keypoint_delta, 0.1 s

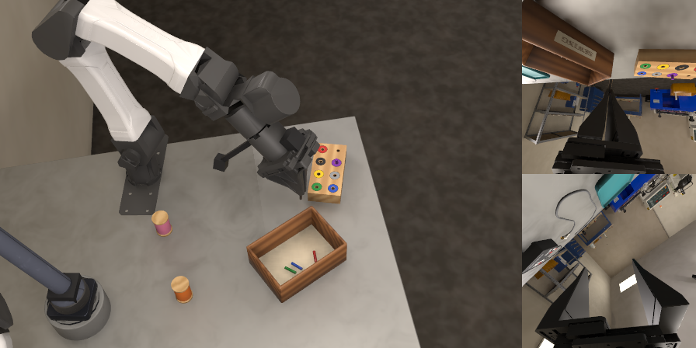R -139 882 153, 96 14 22, -13 -46 88, 75. L -11 915 665, 61 74 -30, 45 -1 89, 4. Camera 1009, -7 79 61, 100 8 0

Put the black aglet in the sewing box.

L491495464492501482493501492
